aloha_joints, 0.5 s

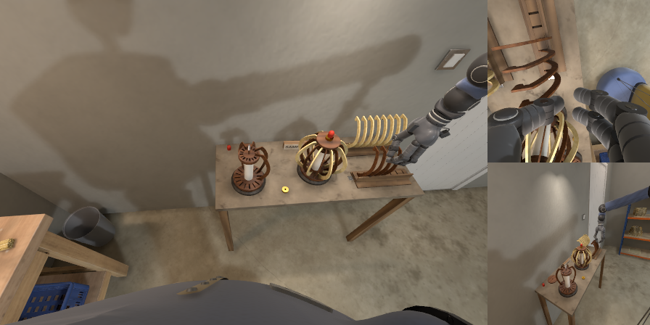R joints 110 63 -126 98 -67 17 -55, 702 -507 247, -6 19 -98, -100 1 6, 11, tips 0 -18 177, 15 16 178, -15 16 178. Torso joints 863. Base. Head 8 53. Camera 130 0 870, 60 9 -80, 14 -99 -1
[1.919, 1.105, -2.206, 1.719, -1.172, 0.295, -0.959, 0.08, 0.000, -0.018, 0.177, 0.015, 0.016, 0.178, -0.015, 0.016, 0.178, 0.863, 0.000, 0.000, 0.000, 0.136, 0.921]

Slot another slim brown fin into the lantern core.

[1.789, 1.190, -2.144, 1.591, -1.091, 0.236, -0.704, 0.08, 0.000, -0.017, 0.176, 0.015, 0.016, 0.178, -0.015, 0.016, 0.178, 0.861, 0.000, 0.000, 0.000, 0.137, 0.921]
